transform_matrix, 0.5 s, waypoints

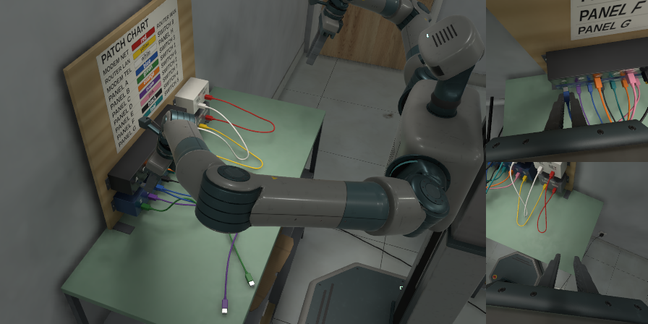R 453 -436 270, 30 8 -95, 26 -97 0, 34. L 733 228 162, 41 -1 -91, 0 -100 1, 14. Base. Camera 211 977 1054, 24 -70 -67, -94 -34 2
right matrix: 0.921 0.256 0.295 0.453 0.242 -0.967 0.082 -0.436 0.306 -0.004 -0.952 0.270; gripper: 0.034
left matrix: 0.912 -0.001 0.410 0.733 0.002 -1.000 -0.005 0.228 0.410 0.005 -0.912 0.162; gripper: 0.014
base: 0.000 0.000 0.000

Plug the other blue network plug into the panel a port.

right matrix: 0.921 0.256 0.295 0.453 0.242 -0.967 0.083 -0.436 0.307 -0.005 -0.952 0.270
left matrix: 0.912 0.000 0.411 0.737 0.002 -1.000 -0.005 0.229 0.411 0.005 -0.912 0.161; gripper: 0.000
